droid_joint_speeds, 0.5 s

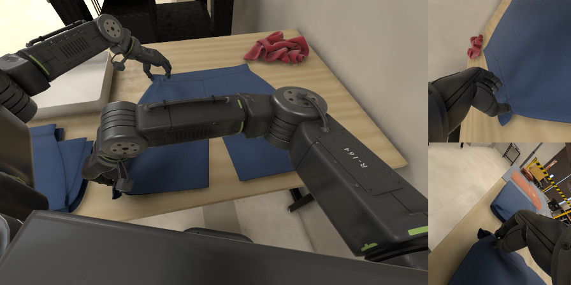R joints 77 -15 -89 99 72 -60 10, 233 268 52, 0 0 -100, -24 97 0, 0, tips 10 29 105, 18 39 105, 2 40 106, -11 38 102, -23 40 92. L joints 83 50 -87 68 112 -55 -60, 632 285 37, 16 7 -98, -41 91 0, 41, tips 12 -15 105, 18 -70 105, 3 -67 106, -11 -70 103, -24 -69 93. Torso joints 606. Base. Head 8 58. Camera 122 12 461, 52 7 -85, 14 -99 0

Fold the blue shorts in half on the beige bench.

[0.00, 0.00, 0.00, 0.00, 0.00, 0.00, 0.00, 1.00, 0.000, 0.000, 0.000, 0.000, 0.000, 0.000, 0.000, 0.000, 0.000, 0.000, 0.000, 0.000, 0.000, 0.000, 0.000, -0.08, -0.12, 0.06, -0.28, 0.17, -0.27, -0.16, 0.31, 0.000, 0.004, -0.001, -0.002, -0.002, 0.000, 0.000, -0.007, -0.002, -0.001, -0.002, -0.001, 0.001, -0.003, -0.001, 0.000, 0.000, 0.000, 0.000, 0.00, 0.00]
